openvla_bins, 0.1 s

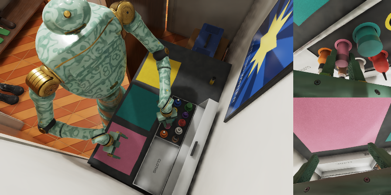R -144 291 1191, 48 46 74, 33 -88 33, 110. L 130 166 1253, 13 65 75, 96 -28 7, 25. Base. Camera 1299, -5 -36 -93

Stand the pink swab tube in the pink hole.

128 128 128 128 128 128 255 128 128 130 128 128 128 49 128 128 128
